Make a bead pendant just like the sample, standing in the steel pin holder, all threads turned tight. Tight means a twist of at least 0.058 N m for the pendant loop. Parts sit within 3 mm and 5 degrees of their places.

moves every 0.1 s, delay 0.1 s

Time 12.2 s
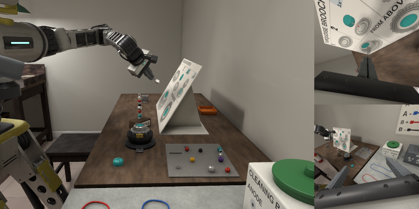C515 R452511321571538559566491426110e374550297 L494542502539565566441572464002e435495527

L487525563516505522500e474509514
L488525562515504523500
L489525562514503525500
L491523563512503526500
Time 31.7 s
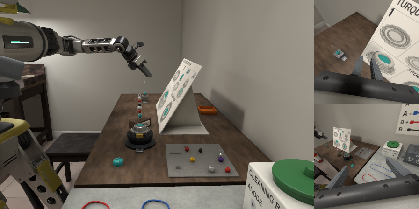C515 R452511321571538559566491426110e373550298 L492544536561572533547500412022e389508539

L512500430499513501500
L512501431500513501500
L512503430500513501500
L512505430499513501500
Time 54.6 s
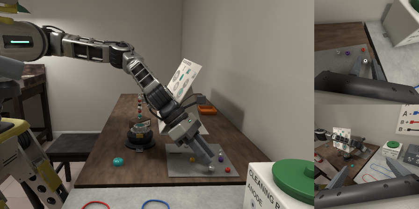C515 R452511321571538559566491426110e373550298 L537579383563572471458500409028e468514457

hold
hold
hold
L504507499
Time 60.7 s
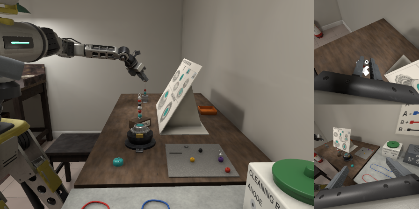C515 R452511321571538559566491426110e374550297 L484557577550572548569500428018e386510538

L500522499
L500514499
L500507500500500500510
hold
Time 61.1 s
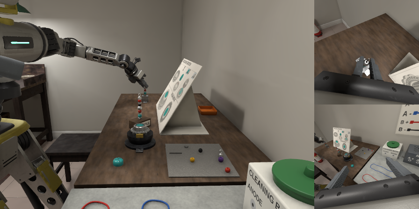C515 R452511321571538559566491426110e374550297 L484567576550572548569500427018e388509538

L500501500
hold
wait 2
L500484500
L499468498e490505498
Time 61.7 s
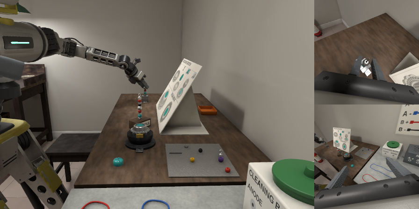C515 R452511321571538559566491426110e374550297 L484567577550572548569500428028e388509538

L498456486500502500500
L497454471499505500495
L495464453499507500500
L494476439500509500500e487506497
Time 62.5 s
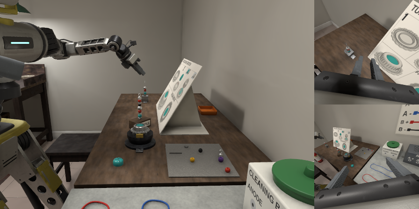C515 R452511321571538559566491426110e374550297 L482542543558572538554500416023e380512537

L507497428499512501500e527490505
L509498429499512501500e536486505
L512501430500512501500e545484504
L514503430500512500500
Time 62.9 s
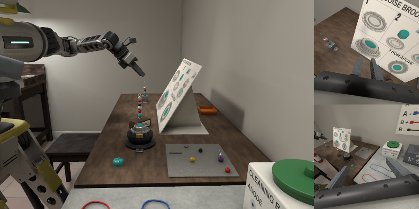C515 R452511321571538559566491426110e374550297 L484540513563573526539500408023e390508539

L516505430499512500500
L517507431499513501500
L520509433499513501500
L522511434500512501500e565483472
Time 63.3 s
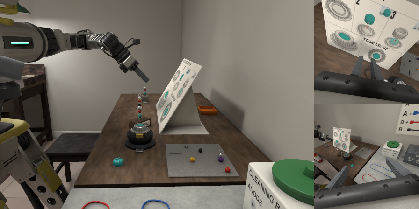C515 R452511321571538559566491426110e374550297 L491542483567573515522500402023e416499536

L523514435500512500500e562488464
L525517437500512500500e555492461
L528520439499512500500
L530522441499512500500
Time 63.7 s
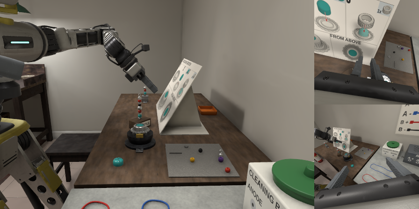C515 R452511321571538559566491426110e374550297 L501548455568574503504500400023e443494521

L532526444500511500500
L535529447500511500500e532512454
L538532452500511500500
L539535458500510500500
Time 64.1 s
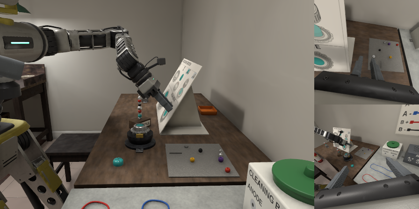C515 R452511321571538559566491426110e374550297 L514559430567574492488500401023e460498501

L539538465499508500500
L536536472499507500500
L527527483500505500500
L517516492500503499500
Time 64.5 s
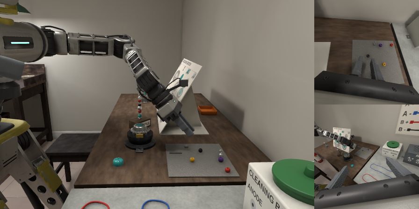C515 R452511321571538559566491426110e374550297 L530575413564575483476499403023e467508484

L510508498e501503493
L505504500
hold
hold
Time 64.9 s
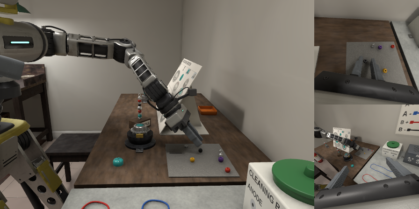C515 R452511321571538559566491426110e374550297 L535580411564574482473500404023e468510479

hold
L500500500
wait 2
L504506499
L507512499501501500500
L505512499
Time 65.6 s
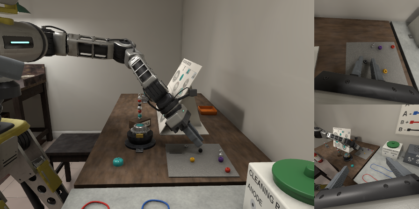C515 R452511321571538559566491426110e374550297 L536581411565574482473500404023e468511478

L502509500
L500506500
L500504500
hold
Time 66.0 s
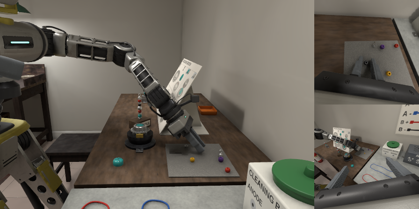C515 R452511321571538559566491426110e374550297 L537585411564574482472500404023e468514476

L500500500500500501485
hold
hold
hold
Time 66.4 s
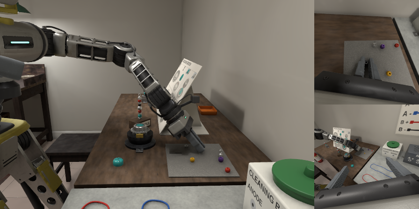C515 R452511321571538559566491426110e374550297 L537585411564575482472500404012e468514476

L500498500
L498486501
L494472504500499500500
L481462513500496500500e497474524
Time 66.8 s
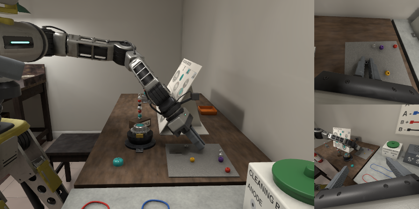C515 R452511321571538559566491426110e374550297 L537581411564575482472500404012e468513477

L467458524500494500500e493471535
L460460533500493500500e487474542
L460464539500491500500e483478542
L462468544500490500500e479479541
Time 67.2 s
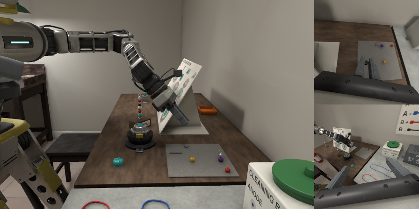C515 R452511321571538559566491426110e374550297 L523564422566574487481500402012e465502491

L464473549500490501500
L466477554500489501500
L468479557500489501500
L470483559501489501500
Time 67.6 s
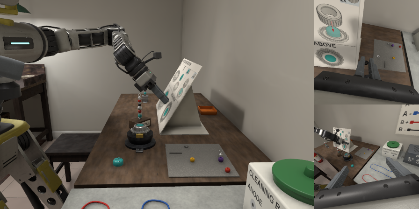C515 R452511321571538559566491426110e374550297 L507552443567574497496499400012e453495510

L472485561501488500500e452499542
L475488562500488500500e447503538
L476491564500488501500e441510535
L478493565501488501500
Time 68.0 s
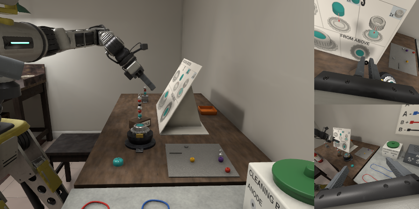C515 R452511321571538559566491426110e374550297 L496546469566574508513499401012e433495528

L480494566501488500500
L483496567500488500500
L485498567500488500500
L486500567500488500500e448522501
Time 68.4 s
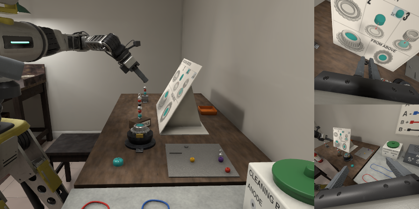C515 R452511321571538559566491426110e374550298 L488544498564575520530499405012e405503538

L488501567500488500500
L490503567500488500500
L492504568501488501500
L495505568501489500500e484507496
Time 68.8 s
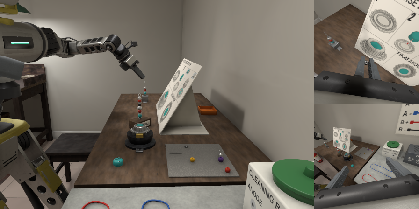C515 R452511321571538559566491426110e374550297 L483544527559575530546499411012e386510538

L497506568501489500500e489505498
L499508567500489500500e498503499
L502509566500489500500
L505509561501490500500
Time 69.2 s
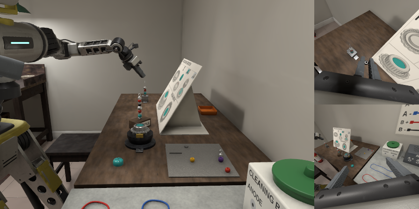C515 R452511321571538559566491426110e374550297 L482547556553575539560500420012e381512537

L506510553501491500500
L506510535501494499500
L504510517
L502507506500499500500
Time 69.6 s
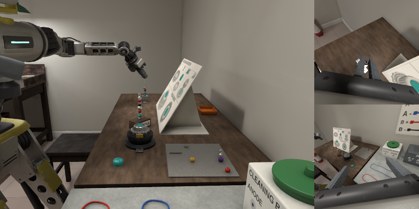C515 R452511321571538559566491426110e374550298 L484552576549575545568500427012e386510538

L501504501
hold
hold
hold
L500503500
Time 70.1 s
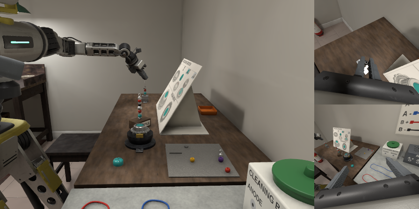C515 R452511321571538559566491426110e374550298 L484553577548575546569500427012e387509538

L500506500
L500507500
L500507499
L500512499e501503500
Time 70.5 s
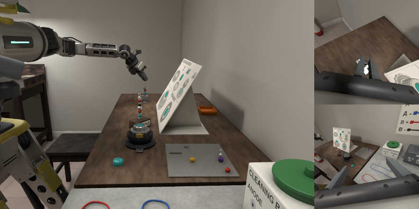C515 R452511321571538559566491426110e374550298 L484556577548575545569500427012e387509538

L500518500e502503500
L500517501
L500512500
L500507499
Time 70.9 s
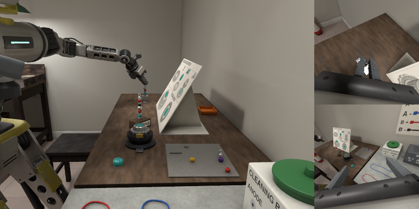C515 R452511321571538559566491426110e374550297 L485562577548575545569500427012e388510538

L500504500500500500511
hold
hold
hold
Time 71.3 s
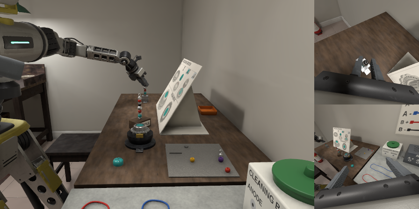C515 R452511321571538559566491426110e374550297 L484564576548575545569500427023e388510538

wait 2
L500485500
L500469497
L498462480500503500500
L497463462500507500500e488505498
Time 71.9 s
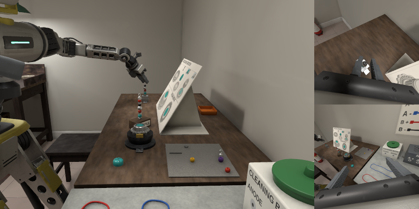C515 R452511321571538559566491426110e374550297 L484557576548575545569500427023e387510538

L499472446500509500500e491505498
L503484436500511500500e495502499
L507492431500512501500e502500501
L509495430499512501500e512497502
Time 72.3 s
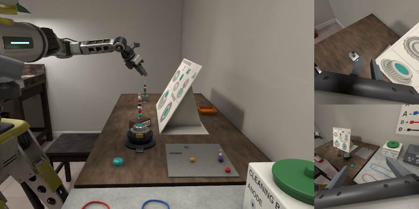C515 R452511321571538559566491426110e374550297 L484545555554575539559500419023e383511537

L511497430499513501500e518494503
L513499430499513500500e525491503
L513502430499513500500
L515502431500513501500
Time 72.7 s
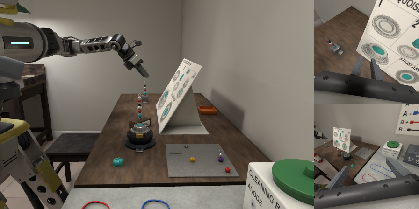C515 R452511321571538559566491426110e374550297 L488544525559575529543500410023e390509539

L515503432500512501500
L516504432499512501500
L516506432499513500500
L517508432500513500500e557481482
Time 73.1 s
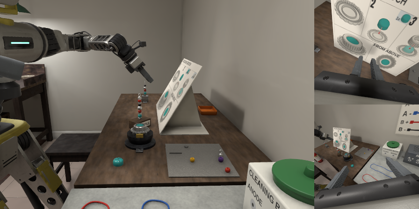C515 R452511321571538559566491426110e374550297 L495545495563576517526500403023e410502537

L518510433500513500500e559482474
L520510435499512500500e556485469
L520514436499512501500
L521516436500513501500
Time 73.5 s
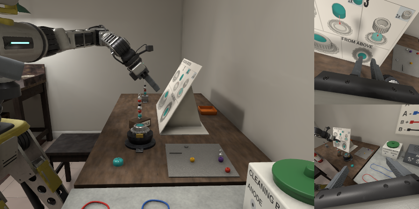C515 R452511321571538559566491426110e374550297 L502549466565576505508500400023e435495527

L522519437500512500500
L523523439500512500500e540508456
L524529443499511500500e534513456
L525534449499510500500e528516456
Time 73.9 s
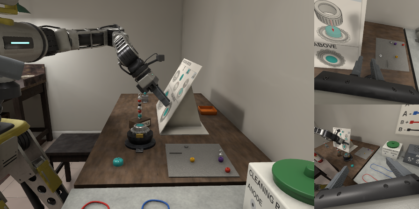C515 R452511321571538559566491426110e374550297 L512557439564577494490501401023e455496509

L525541460500509500500
L524542472500507500500
L518533486
L511521495500502499500
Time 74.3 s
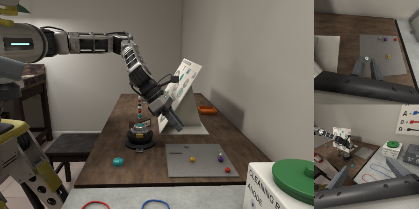C515 R452511321571538559566491426110e374550297 L522574421562577486477500403023e464505492

L506511500500501499500
L503506501
hold
hold
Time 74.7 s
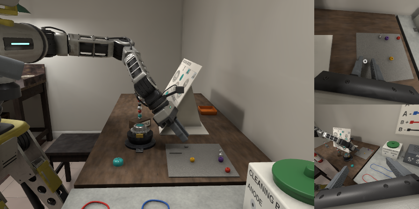C515 R452511321571538559566491426110e374550297 L525580419562577485476500403023e465509489

hold
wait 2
L502507500
L505513500
L505513499
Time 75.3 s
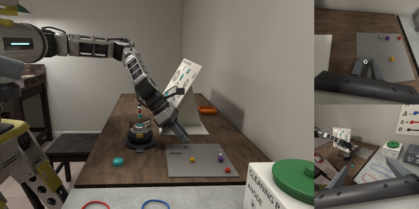C515 R452511321571538559566491426110e374550297 L526582419562577485476500403023e465510489

L503509499
L501506500
L500503501e500499499
L500501500e500498499
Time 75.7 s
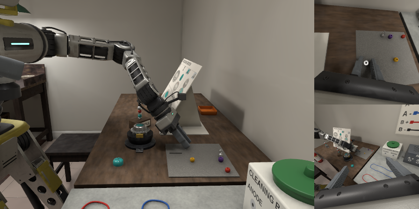C515 R452511321571538559566491426110e374550297 L527586419562577485476500403023e465512487

L500500500500500500484e500497500
hold
hold
hold
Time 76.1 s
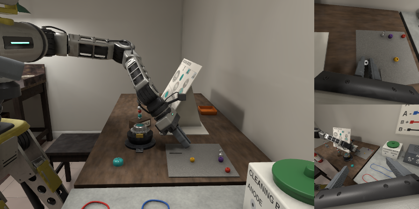C515 R452511321571538559566491426110e374550297 L527586419562577485476500403012e466512487

L500497500
L499485500
L497471502
L488457510500498500500
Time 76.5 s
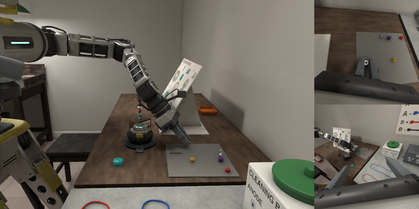C515 R452511321571538559566491426110e374550297 L527581419562577485476500403012e466510487

Re500500500 L478450520500495500500e490470528
L473453533500493500500e483471536
L473462545500491501500e476477542
L475471554500489501500e470485545
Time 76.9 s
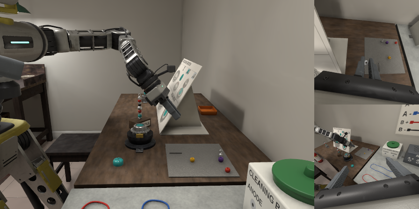C515 R452511321571538559566491426110e374550297 L517562430564576489483500401012e461499499

L476478559500488501500e465490544
L477482562500488500500e459493544
L478486564500488500500
L479489565501488501500
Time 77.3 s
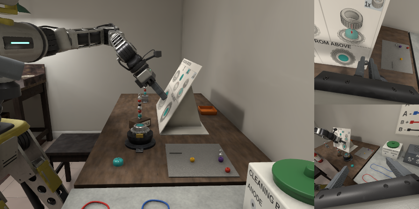C515 R452511321571538559566491426110e374550297 L507552456565576500500500400012e446494518

L480491565501488501500
L481493566500487500500
L481495567500487500500
L482497567500487500500
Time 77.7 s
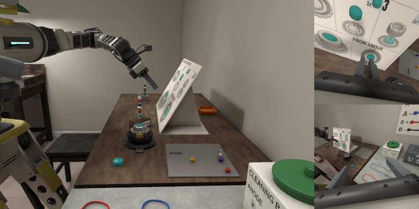C515 R452511321571538559566491426110e374550297 L499548484563577511518500402012e423498533

L483497566500488500500
L484498567501488500500
L485499567501488501500
L486501567500487501500e464515499
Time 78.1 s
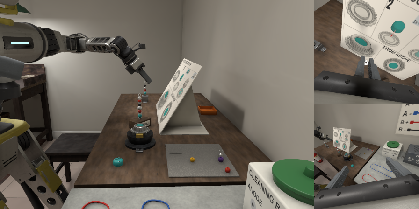C515 R452511321571538559566491426110e374550297 L492547512560577523535500406012e400505539

L487501567500487500500
L488502567500488499500
L488504567501488500500
L491504567501488500500e491506498
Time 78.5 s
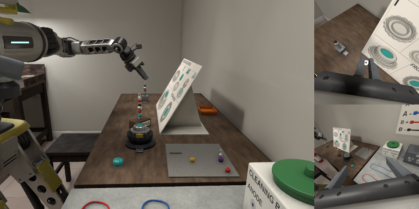C515 R452511321571538559566491426110e374550297 L486548542555577533552499414012e386510538

L494505566501488500500
L498505562500489500500
L500506554500490500500
L502507536501493500500
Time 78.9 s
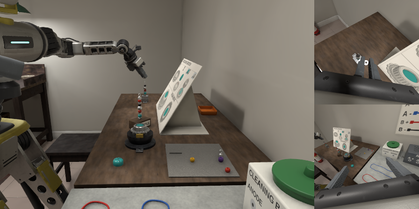C515 R452511321571538559566491426110e374550297 L484550569548577541565500424012e385511538

L502509519
L502507507
L501505501
hold
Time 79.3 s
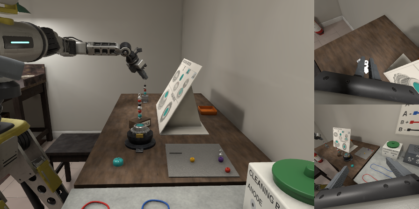C515 R452511321571538559566491426110e374550297 L484553577546577544569500427012e388509538

hold
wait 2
L500501499
L500503499
L500505500
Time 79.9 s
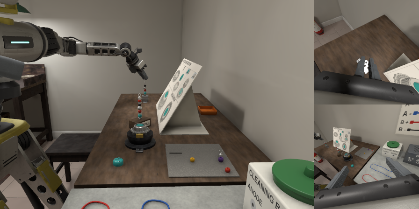C515 R452511321571538559566491426110e374550297 L484554576546577544569500427012e388509538

L500505500
L500506500
L500509500
L500512500e502503500
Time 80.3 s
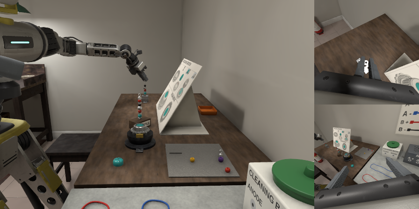C515 R452511321571538559566491426110e374550297 L484557577546577544569500427012e388509538

L500510500
L500507500
L500505500
L500503500500500500511
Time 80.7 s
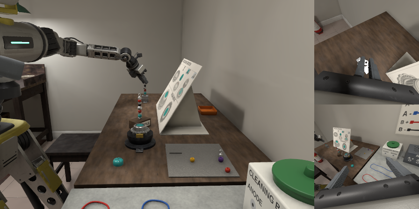C515 R452511321571538559566491426110e374550297 L484561577546577544569500427012e389509538

hold
L500500500
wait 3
L500484498
L500469493500501500500
